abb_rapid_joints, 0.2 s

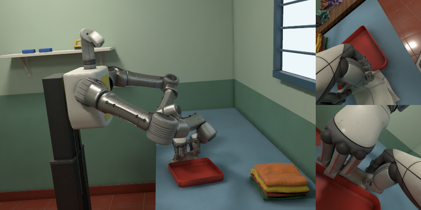R joints 59 45 -72 99 115 -42 -60, 554 -20 864, -6 29 -96, -18 94 29, 0, tips 18 45 132, 25 61 135, 7 62 135, -12 57 131. L joints 74 34 -97 121 49 -55 37, 466 -39 863, 0 26 -97, -25 94 25, 1, tips 18 -45 133, 24 -62 134, 6 -63 134, -11 -60 132. Torso joints 764. Base. Camera 410 -1551 1482, -2 98 -22, 100 0 -7
T_ROB_R: MoveAbsJ [58.5,44.8,-71.6,98.9,115.4,-42.1,-59.6], vmax, fine, tool0;
T_ROB_R: g_MoveTo 0.3;
T_ROB_R: Set_thumb [17.8,44.8,132.4];
T_ROB_R: Set_index [24.7,60.8,134.6];
T_ROB_R: Set_middle [6.8,61.8,134.8];
T_ROB_R: Set_ring [-11.8,57.4,131.5];
T_ROB_L: MoveAbsJ [73.7,33.7,-96.6,120.7,48.9,-55.1,37.2], vmax, fine, tool0;
T_ROB_L: g_MoveTo 1.1;
T_ROB_L: Set_thumb [17.8,-45.1,132.8];
T_ROB_L: Set_index [24.2,-61.7,134.2];
T_ROB_L: Set_middle [6.2,-63.2,134.3];
T_ROB_L: Set_ring [-11.1,-59.9,131.5];
Set_torso [764.3];
Set_base [0.0,0.0,0.0];

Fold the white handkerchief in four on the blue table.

T_ROB_R: MoveAbsJ [57.9,45.5,-70.7,98.3,116.2,-43.4,-61.0], vmax, fine, tool0;
T_ROB_R: g_MoveTo 0.0;
T_ROB_R: Set_thumb [17.7,50.6,130.5];
T_ROB_R: Set_index [24.0,56.4,133.1];
T_ROB_R: Set_middle [6.6,59.1,133.6];
T_ROB_R: Set_ring [-11.8,57.8,131.5];
T_ROB_L: MoveAbsJ [74.0,32.2,-96.3,119.5,49.0,-55.6,37.7], vmax, fine, tool0;
T_ROB_L: g_MoveTo 0.1;
T_ROB_L: Set_thumb [17.8,-50.8,131.0];
T_ROB_L: Set_index [24.0,-58.9,133.1];
T_ROB_L: Set_middle [6.1,-61.9,133.8];
T_ROB_L: Set_ring [-11.1,-60.0,131.7];
